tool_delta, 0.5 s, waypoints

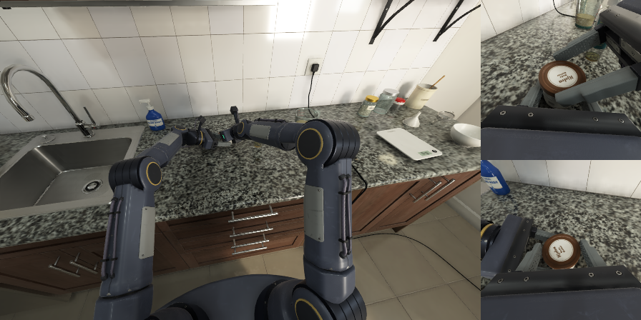R -72 474 664, -47 56 68, 82 0 57, 71. L -74 513 665, 81 41 42, 46 0 -89, 61. Camera 1431, 0 70 71, 100 0 0

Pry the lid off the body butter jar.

R506501495503500504490 L497500501500500500490
